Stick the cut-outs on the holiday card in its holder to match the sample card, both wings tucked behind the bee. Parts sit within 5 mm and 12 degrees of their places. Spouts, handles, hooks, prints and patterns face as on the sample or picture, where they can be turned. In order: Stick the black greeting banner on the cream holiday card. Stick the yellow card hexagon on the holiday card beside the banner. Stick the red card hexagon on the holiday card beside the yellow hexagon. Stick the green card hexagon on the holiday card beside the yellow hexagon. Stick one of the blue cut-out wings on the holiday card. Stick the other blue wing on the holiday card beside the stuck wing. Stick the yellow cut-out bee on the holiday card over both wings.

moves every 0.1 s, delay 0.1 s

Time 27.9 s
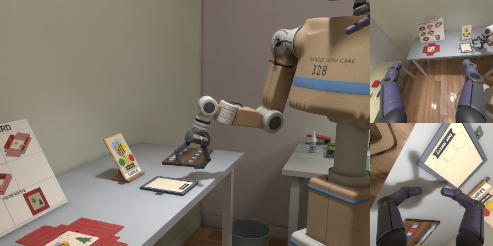C511 R502608602471596499407472477035t500474630i500526631e579568628 L588486469413546515527521594126t500575646i500426647e677488431

R506495528510486508500
R506496528511487508500
R506496527511487507500
R506497527512487506500
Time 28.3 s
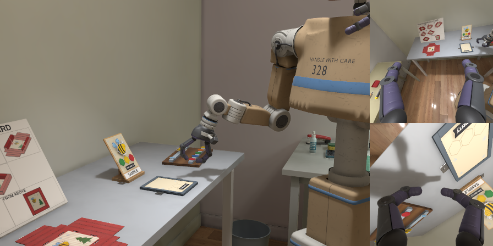C511 R504606614459591505418466454035t500474630i500526631e587568639 L588486469413546515527521594126t500575646i500426647e677488431

R506497528514488506500
R506498528514488505500
R506498527513488503500
R507498527514488501500
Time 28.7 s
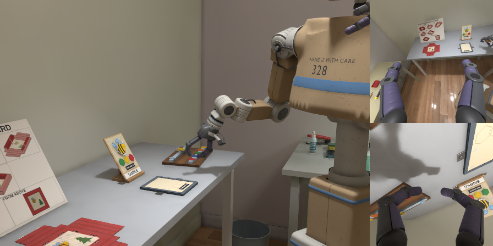C511 R506605628449585515434473430035t500474630i500526631e590558661 L588486469413546515527521594126t500575646i500426647e677488431

R506498527514489499500
R505499527514489497500
R505499527513489495500
R505499528512489493500
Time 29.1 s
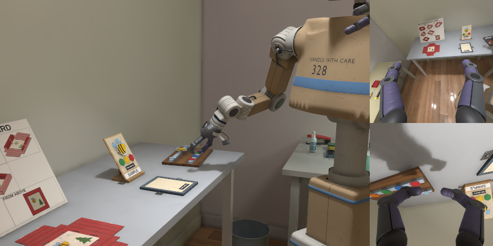C511 R508604638447582522445487417035t500474630i500526631e590552670 L588486469413546514527521594126t500575646i500426647e677488431

R505499527511490491500
R505499528511490490500
R504499529509489489500
R504499529507488488500
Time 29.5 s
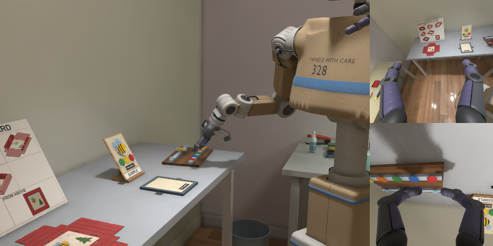C511 R511604651455585529462511408035t500474630i500526631e602562652 L588486469413546514527521594126t500575646i500426647e677488431

R505500529506488487500
R504500529506488487500
R504500529505488487500
R504500530503487488500
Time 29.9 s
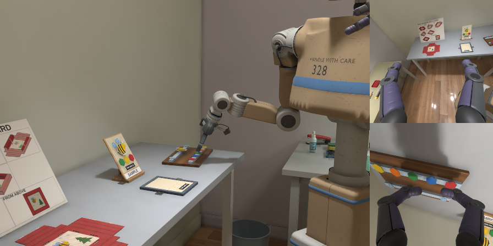C511 R513606663467590528484524404035t500474630i500526631e595569633 L588486469413546514527521594126t500575646i500426647e677488431

R504500529502487488500
R504500529502487488500
R504500530501486489500
R505501530499486489500
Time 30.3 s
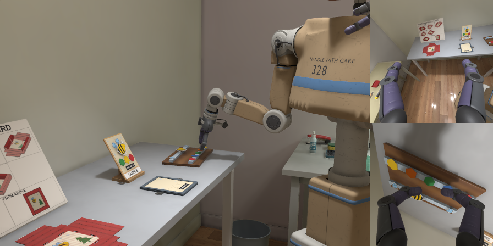C511 R515607675478595524508526404035t500474630i500526631e582569630 L588486469412546514527521594126t500575646i500426647e677488431

R505501529498486490500
R504501528498485491500
R504501525498485492500
R505501523497485492500
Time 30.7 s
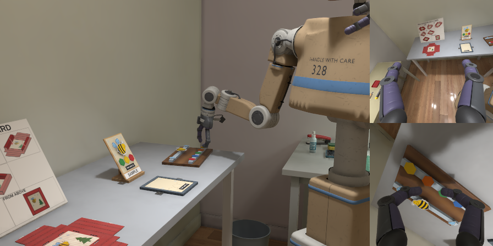C511 R517608687487598517533520408035t500474630i500526631e572565637 L588486469413546514527521594126t500575646i500426647e677488431

R504501521496485493500
R503501518496485493500
R502501515495486495500
R503501513495486495500
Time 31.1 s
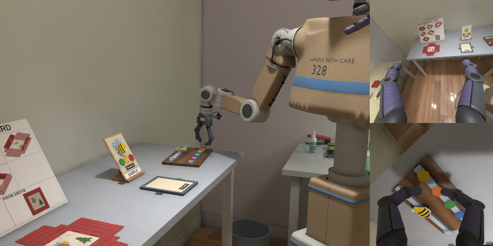C511 R519609695495600508555509417035t500474630i500526631e565561645 L588486469413546514527521594126t500575646i500426647e677488431

R503501510496488496500
R503501509497491497500
R502501506498494498500
R501500503499496499500
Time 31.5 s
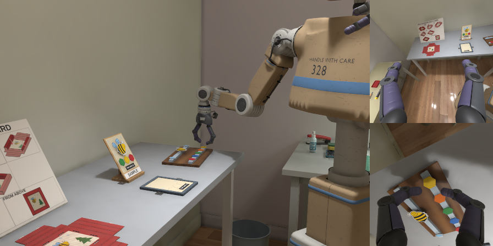C511 R519610699500600502567502426035t500474630i500526631e563558651 L588486469413546514527521594126t500575646i500426647e677488431

R501499501499498500500
hold
R501499500
hold
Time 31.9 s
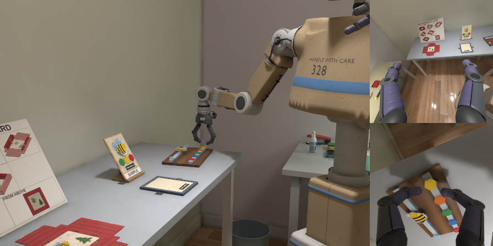C511 R519611700500600500570500429035t500474630i500526631e562557652 L588486469413546514527521594126t500575646i500426647e677488431

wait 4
R501498499
hold
hold
hold
R502505501t500504500i500495500
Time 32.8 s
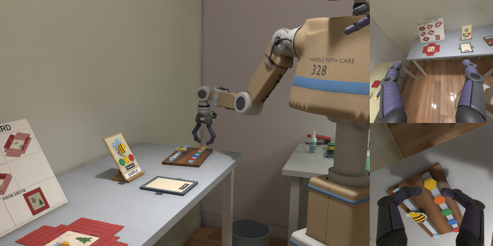C511 R519611700500600500570500429035t500474630i500526631e562557652 L588486469413546514527521594126t500575646i500426647e677488431

R502511502
R502510502t500504500i500495500
R501507501t500503500i500495500
R501503500i500495500
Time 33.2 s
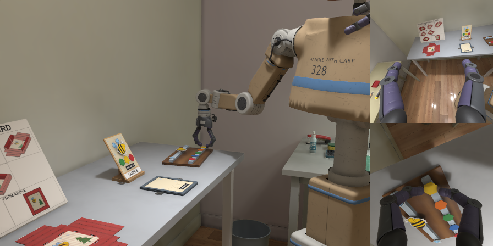C511 R520615700500600500570500429025t500479630i500520631e564557654 L588486469413546514527521594126t500575646i500426647e677488431

Rt500503500i500495500
Rt500498500i500499500
Rt500500499i500497499
hold
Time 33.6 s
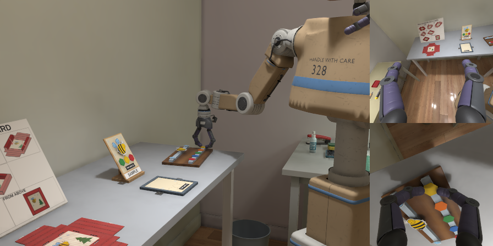C511 R520615700500600500570500429023t500478630i500517631e564557654 L588486469413546514527521594126t500575646i500426647e677488431

Rt500503499i500496498
hold
Ri500497499
R500499500501501499500
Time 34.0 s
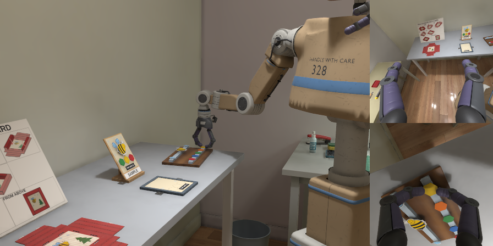C511 R520615700500600500570500429021t500479630i500517630e564557653 L588486469413546514527521594126t500575646i500426647e677488431

R500498500505501495500
R500498499509500491500
R500496499510500490500
R500494499508500492500
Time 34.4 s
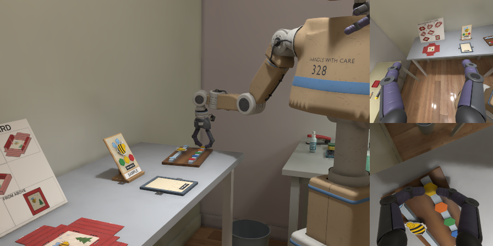C511 R520615700512599511569500428020t500480630i500516630e565556655 L588486469413546514527521594126t500575646i500426647e677488431

R501493500506500494500
R501492500505500495500
R501494500
hold
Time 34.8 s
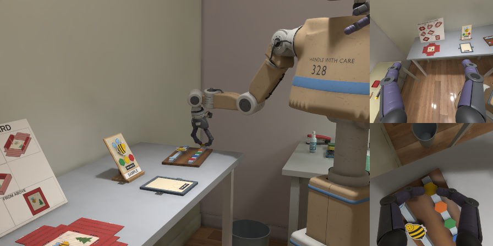C511 R520612700519596518569500428020t500480630i500516630e565556656 L588486469413546514527521594126t500575646i500426647e677488431

hold
hold
R501497498501501501500
R500495495502501503500
R500495491503503505500
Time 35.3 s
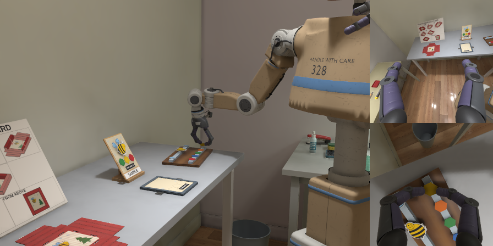C511 R519611699517597520569503428020t500480630i500516630e566557655 L588486469413546514527521594126t500575646i500426647e677488431

R499495488504505507500
R498495483506506510500
R497495479506506511500
R496494474505506512500
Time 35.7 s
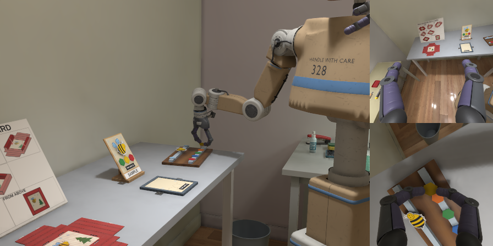C511 R518610694507596525563515423020t500480630i500516630e570561650 L588486469413546514527521594126t500575646i500426647e677488431

R495495471504506513500
R495495467503507514500
R494495465502507515500e528507488
R493496464501507516500
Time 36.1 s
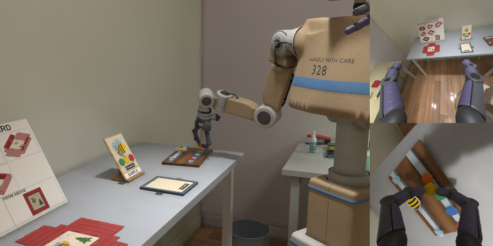C511 R515608678489594532548533419020t500480630i500516630e583567641 L588486469413546514527521594126t500575646i500426647e677488431

R493497464500506516500
R493497465498506517500
R493496465497506518500
R493497465495506518500
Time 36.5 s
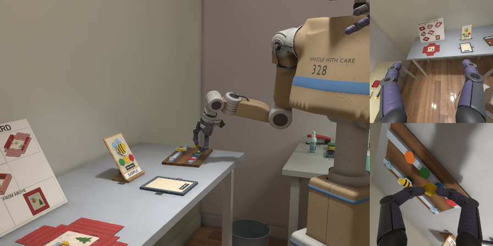C511 R511606663469589534530543415020t500480630i500516630e595566645 L588486469413546514527521594126t500575646i500426647e677488431

R492498465493506517500
R493499465492505515500
R493500465491505513500
R493500465489505510500
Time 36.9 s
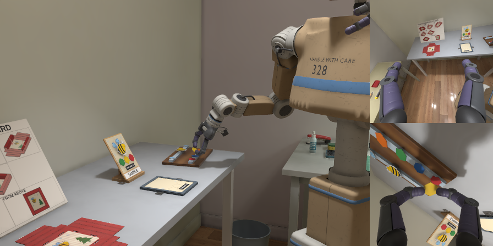C511 R508606648453583529514540409020t500480630i500516630e596558660 L588486469412546514527521594126t500575646i500426647e677488431

R492500465488505506500
R492500465488505503500
R492500466488505500500
R491500467487505497500
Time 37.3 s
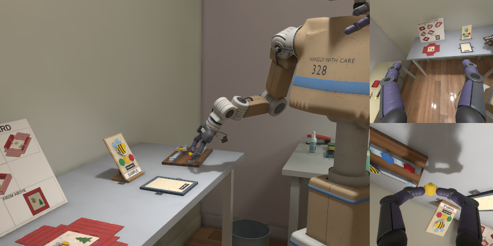C511 R504606633448583519503524403020t500480630i500516630e589557663 L588486469413546514527521594126t500575646i500426647e677488431

R491500465487506494500
R492501465489507492500
R491502465490507491500
R490502465490507491500
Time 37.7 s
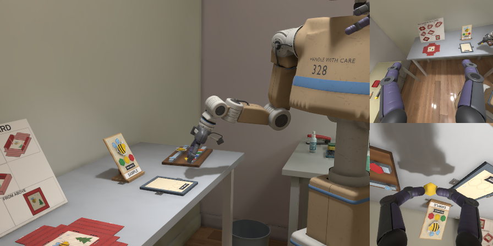C511 R500607615460591507494505400020t500480630i500516630e585568635 L588486469413546514527521594126t500575646i500426647e677488431

R491503465491508490500
R491503466493508490500
R491503466494508490500
R492504469496508490500
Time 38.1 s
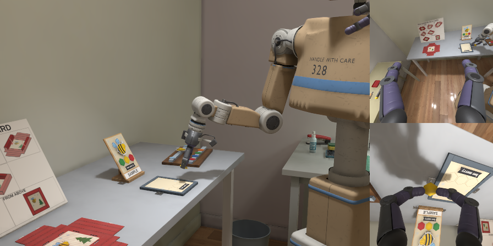C511 R496609600473596500483496402020t500480630i500516630e576568624 L588486469412546514527521594126t500575646i500426647e677488431

R492505471497508489500
R493505475498509489500
R494505478499509490500
R495504483499508491500
